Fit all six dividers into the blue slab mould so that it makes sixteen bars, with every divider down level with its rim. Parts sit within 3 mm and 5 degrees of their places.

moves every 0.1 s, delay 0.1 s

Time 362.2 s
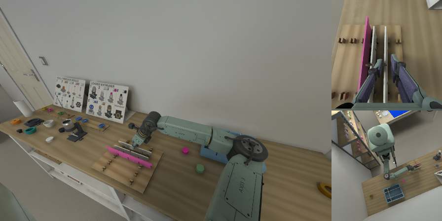C532 R455628360451585520537500593021e567582311

R501505500
R500502500
hold
R500500500500500500479
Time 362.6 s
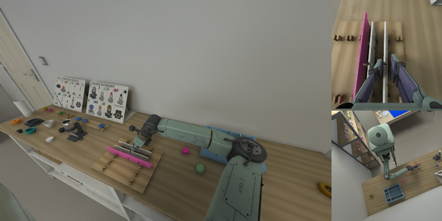C532 R455630360451585520537499593021e567582311

hold
hold
hold
hold
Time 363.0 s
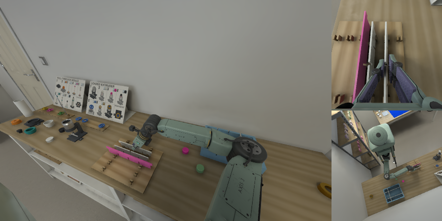C532 R455630360451585520537499593006e567582311

hold
hold
hold
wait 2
R500490500
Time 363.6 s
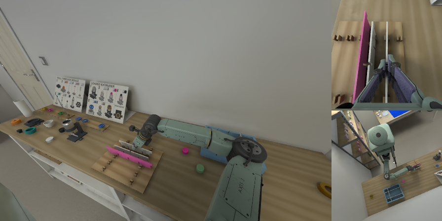C532 R455630360451585520537499593003e567582311

R500479500
R500465500
R503456500500501500500
R518461501499506500500
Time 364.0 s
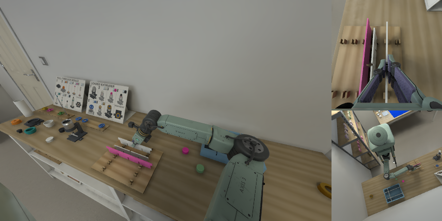C532 R455619360451585520537499593003e567576311

R535470502500511500500
R547484502500515501500
R552495502500517500500e530498465
R554500502500518500500e529503463
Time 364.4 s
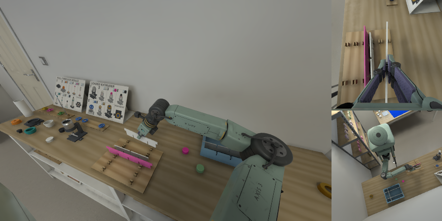C532 R470609361454584529553500585003e578571299

R555500502500518500500e525499462
R556500502499518500500e523498461
R554500502499518499500e519498464
R554501503500518499500
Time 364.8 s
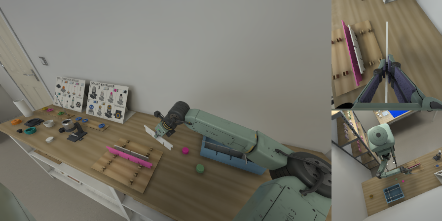C532 R494608362463584539573500568003e589572282

R555500503500518500500
R556500502500518500500
R555500502500518499500
R554500501500518499500
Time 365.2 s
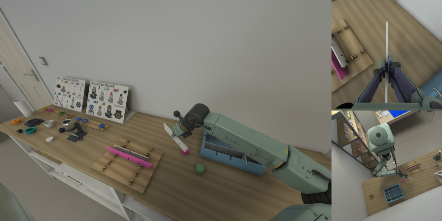C532 R518609363475584548589500546003e594572267

R554500502500518500500
R555500502500518500500
R555500502500518499500
R555500502500518499500
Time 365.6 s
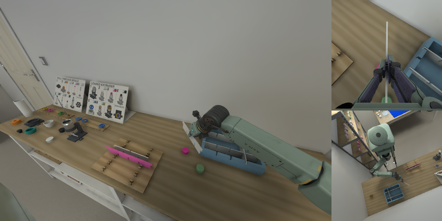C532 R541609363489584552598500521003e597571255

R554500502500518500500
R554500502500518500500
R554500501500518499500
R554500501500518499500
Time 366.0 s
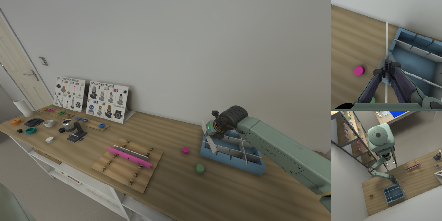C532 R565609364503584553600500495003e597570248

R554500501500518500500
R550500501500516500500
R542500501500514499500
R531504501500511499500
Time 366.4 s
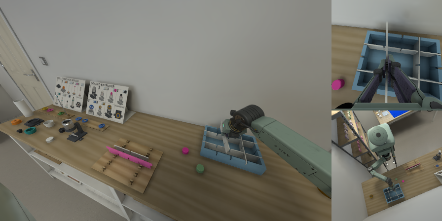C532 R585609364514585551596500473003e597570246

R521509501500507499500
R512513500500504500500
R504514500
R500511500
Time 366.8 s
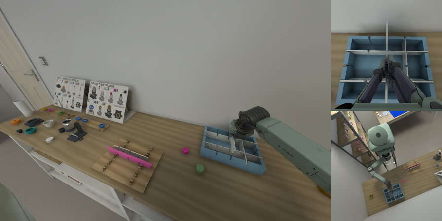C532 R595613365521585549592500461003e597571246

R500505500
hold
hold
hold
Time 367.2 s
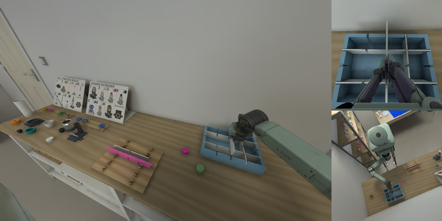C532 R595615365521585549592500461003e597572246

R500503500501500500500
R500507499
R500510499
R500511500
R500514501
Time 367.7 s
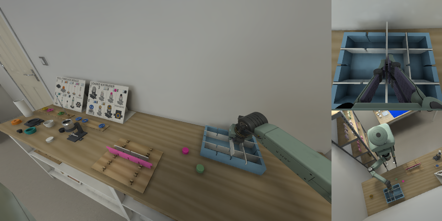C532 R595618364521584550592500461003e598574245

R500518500
R500518500
R500516500
R500514500
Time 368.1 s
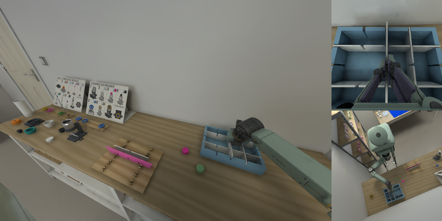C532 R595625365521584550592500461003e598577245

R500510500
R500505499
hold
hold
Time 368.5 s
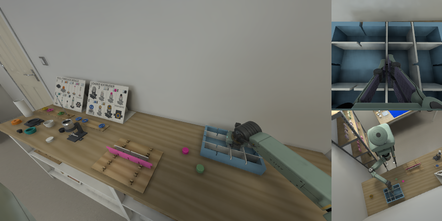C532 R595629365521584550592500461003e598579245

hold
R500502500500500500510
R500502500500500500508
hold
hold
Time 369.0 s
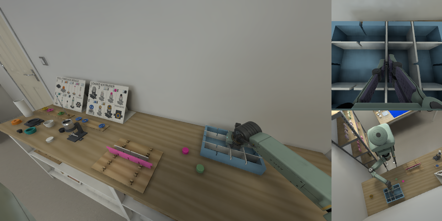C532 R595629364521584549592500461014e598579245

R500493500
R500483500
R499470500
R497457500500499500500
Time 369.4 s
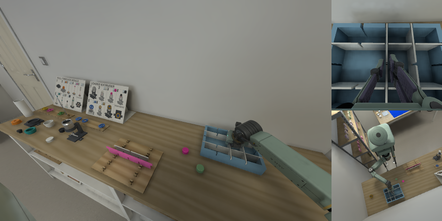C532 R595626364521584550592500461014e598578245

R485457499500495500496
R466469497500489500500
R452484496500485500500
R447495496500483500500
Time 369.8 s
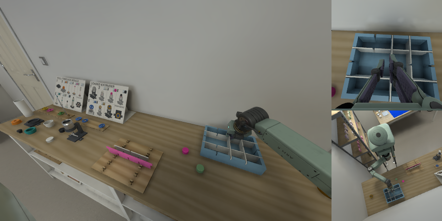C532 R588610364517584551595500469010e597570245

R444499496500482500500
R443500495499482500500
R444501495499482501500
R444501495500482501500
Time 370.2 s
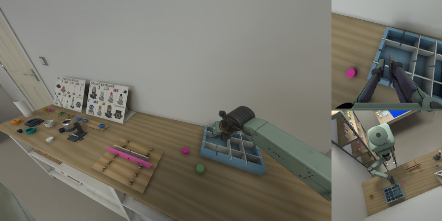C532 R565608362504584554600499493010e597569247

R445500495500482501500
R444500495500482500500
R444500495500482500500
R443501495500482501500
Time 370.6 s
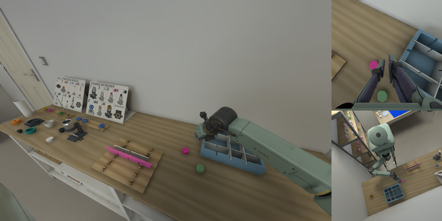C532 R541608360490584553598499520010e597570253

R444500495500482501500
R444500495500482500500
R444500495500482500500
R445500495500483501500e489504536
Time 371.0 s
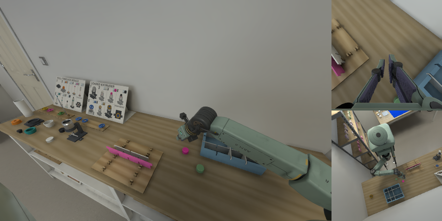C532 R516609357476584548589499545010e594570265

R446500494500483501500
R445500494500482500500
R444500495500482500500
R446500495500482501500
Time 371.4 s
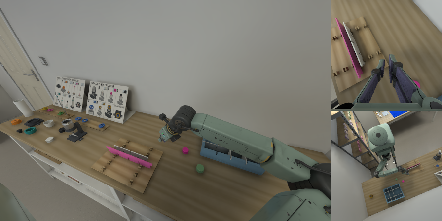C532 R489608355464585539572499569010e586569286

R444500494500482501500
R446500494500483500500
R449500495500484500500
R455500495500486500500
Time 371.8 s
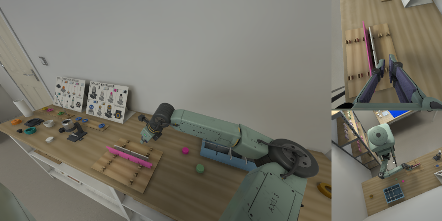C532 R466608352455585528552500585010e574569303

R464503496500488501500
R476508497500492501500
R486513499500495501500
R494515500
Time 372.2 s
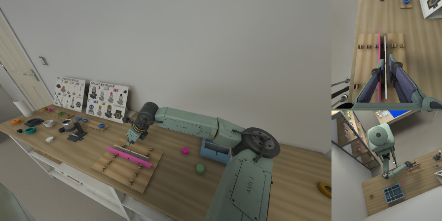C532 R452611351451585520538500592010e567571311

R499513500
R500507499
R500503500
hold
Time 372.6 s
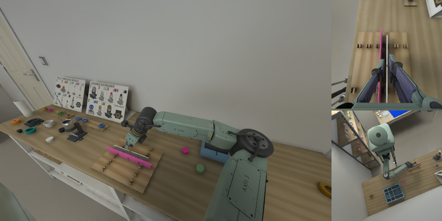C532 R451615351450584520537500593010e567573311

hold
hold
R501507500
R501514500500500499500
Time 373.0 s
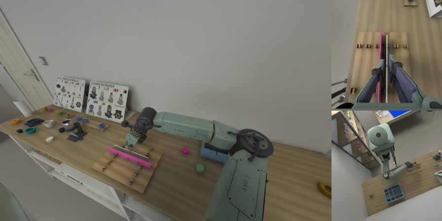C532 R451616351450584520537500593010e567573311

R501515500
R500512500
R500511500
R500511500
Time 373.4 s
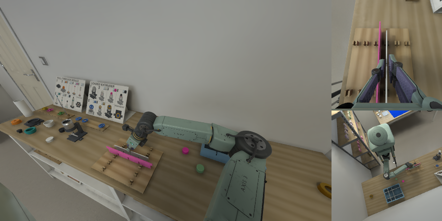C532 R451622351451585520537500593010e567575311

R500513500
R500514500
R500514500
R500512500
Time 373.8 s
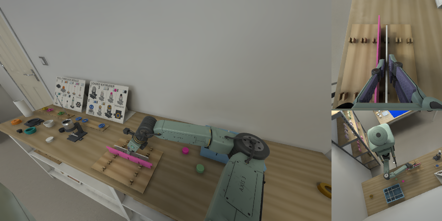C532 R451628351451585520537500593010e567578311

R500508499
hold
hold
R500500500500500500490
hold
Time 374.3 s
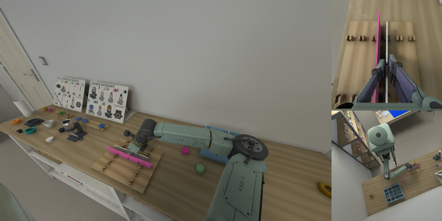C532 R451630351451585520537500593010e567579311

hold
hold
hold
hold
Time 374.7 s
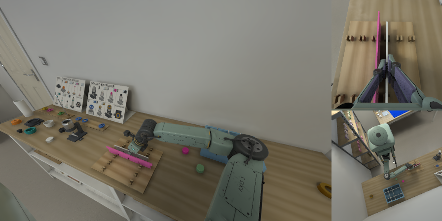C532 R451630351451585520537500593004e567579311

hold
hold
R500489501
R501477501
R501463500
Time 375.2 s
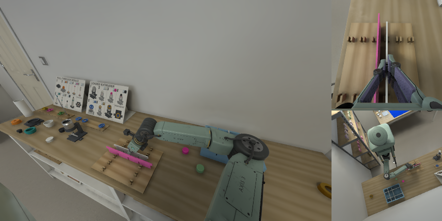C532 R451626351451585520537500593003e567577311

R504455501500502500500
R520460503500507500500
R537473506500513500500
R548486508500517500500e528495469
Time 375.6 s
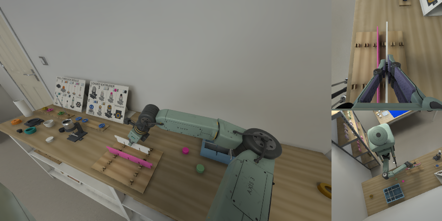C532 R460609352453585525547499588003e572569305

R552496509499519500500e529499466
R554500510499519500500
R553501509500519500500
R554501509500520499500
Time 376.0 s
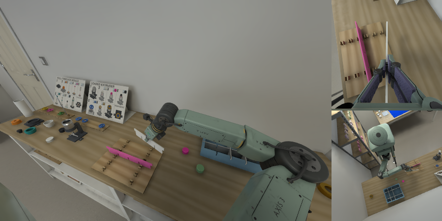C532 R482609356461585537569500572003e584569290

R554500509500520499500
R555500509500519499500
R554500509500519500500
R553500509500519500500
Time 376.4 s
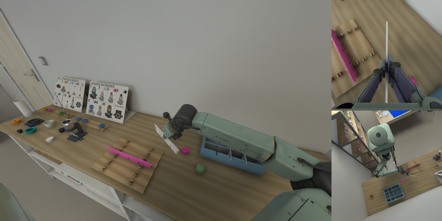C532 R502609359472585545585500553003e589568279

R554500509500520499500
R553500508500519499500
R553500508500519500500
R553500508500519500500
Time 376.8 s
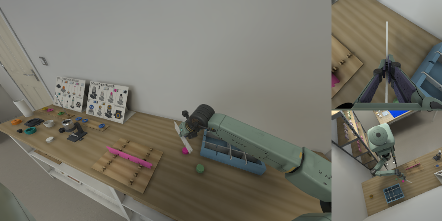C532 R528609364487585551597500523003e594567264

R554500508500519499500
R553500508500519499500
R554500508500520500500
R554500509500520500500
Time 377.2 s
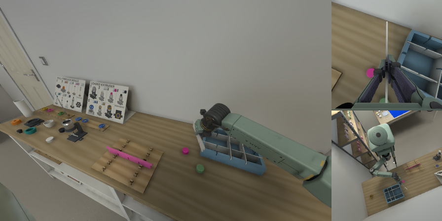C532 R551609367503585553600500495003e595566257

R553499508500519499500
R549499507500517499500
R542500506500515499500
R534504505500512499500
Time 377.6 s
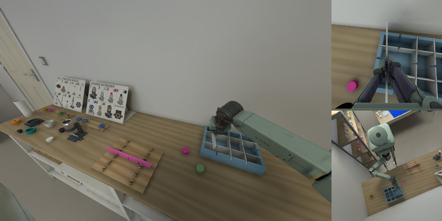C532 R571609370515585550596500472003e595565256

R523509504500509499500
R513513502
R504515501501502500500
R501511500
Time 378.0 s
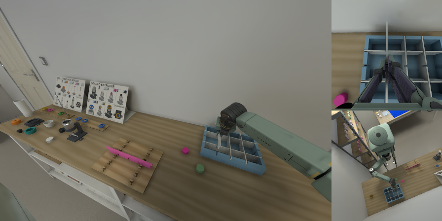C532 R579613371521585548592499461003e595565256

R500505500
hold
hold
hold
R499503500
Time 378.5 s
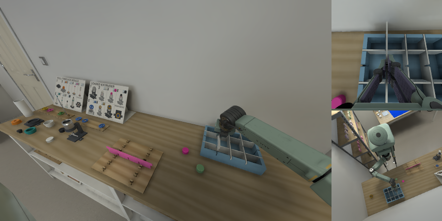C532 R579615371521585549592500461003e596567256

R498507500
R498510500
R499511500
R500514500
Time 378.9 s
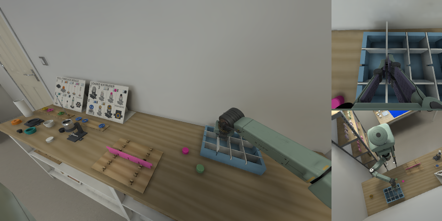C532 R579618371521585549592500461003e596568256

R500517500
R500519500
R500517500
R500514500
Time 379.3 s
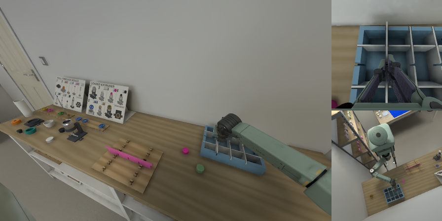C532 R579626371521585549592500461003e597573256

R500510500
R500505500
hold
R500502500499500500500
hold
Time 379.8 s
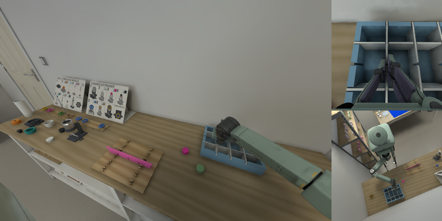C532 R579629371521585549592500461003e597574257

hold
R500502500499500501510
R500502500499500501508
hold
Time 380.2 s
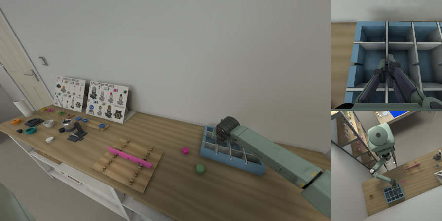C532 R579629371521585549592500461007e597574257

R501501500500500500500
R500498500
R500488499
R499476500
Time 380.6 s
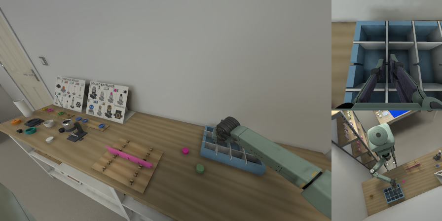C532 R579629371521585548592500461014e597574257

R498462499500499500500
R493455498500497500510
R479463495499491500500
R463479491498485500500
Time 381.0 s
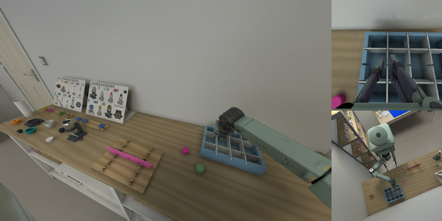C532 R577612371519585549593500464018e595565256

R454491488499482499500
R452498487499482499500
R450500487499481500500
R450501488498480500500
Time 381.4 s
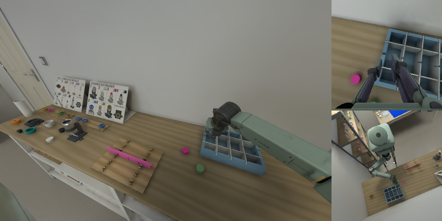C532 R557608366507586551599498489024e595564255

R450501487498480500500
R452501487498481500500
R451500487499480500500
R452500488499481500500e498506516
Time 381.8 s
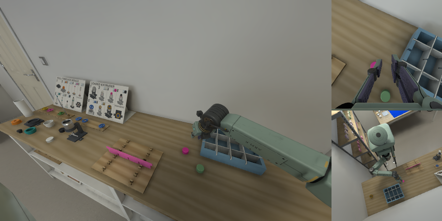C532 R539609361495587549599497515024e595565258

R452501488498481500500
R451501487498481500500
R451500487499481500500
R451500486499480500500
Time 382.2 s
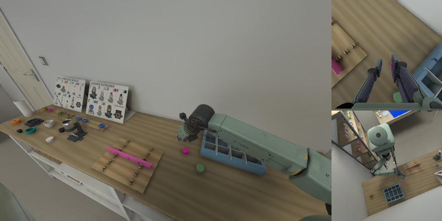C532 R518608355482588545591497542024e593566266

R452500487498481500500
R451500487498480500500
R453500487499481500500
R452500486499481500500
